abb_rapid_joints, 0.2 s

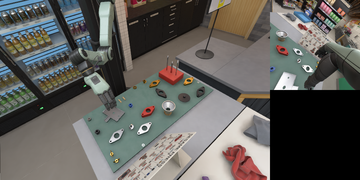R joints 56 37 88 28 -99 -39, 530 -470 1122, 0 1 -100, 99 -11 0, 110, tips 20 -7 149, 27 121 150, 5 123 150, -16 124 145. Torso joints 769. Base. Camera 1020 -684 1685, -52 46 -72, 73 68 -10
MoveAbsJ [55.8,37.5,88.1,28.0,-98.5,-38.5], vmax, fine, tool0;
g_MoveTo 110.3;
Set_thumb [19.5,-7.5,149.0];
Set_index [27.3,121.0,150.1];
Set_middle [5.1,122.9,149.9];
Set_ring [-16.2,123.5,145.5];
Set_torso [768.7];
Set_base [0.0,0.0,0.0];

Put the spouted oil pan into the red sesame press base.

MoveAbsJ [54.8,31.0,93.8,21.9,-93.2,-29.0], vmax, fine, tool0;
Set_thumb [19.5,-9.5,149.0];
Set_index [27.3,122.0,150.1];
Set_middle [5.1,122.0,149.8];
Set_ring [-16.2,122.6,145.5];
